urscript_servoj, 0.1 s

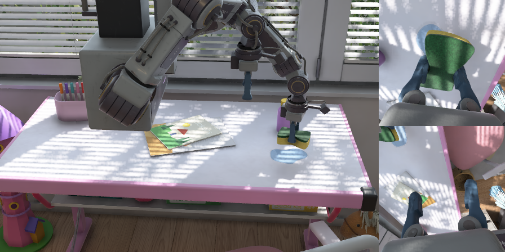R joints 145 -6 65 97 51 -50 18, 310 31 313, 0 0 -100, 0 -100 0, 72. L joints 114 -6 -2 80 -6 -34 -10, 463 189 87, 0 0 -100, -31 -95 0, 37. Torso joints 542. Base. Camera 293 -1170 863, -10 87 -48, 99 11 -2
servoj([2.5233, -0.0971, 1.1423, 1.6893, 0.8829, -0.8759, 0.3228]) # right
rq_move(0) # right
servoj([1.9975, -0.1101, -0.0352, 1.4040, -0.0971, -0.5847, -0.1754]) # left
rq_move(123) # left
set_torso([0.542])
set_base([0.000, 0.000, 0.0000])

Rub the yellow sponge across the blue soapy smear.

rq_move(131) # left
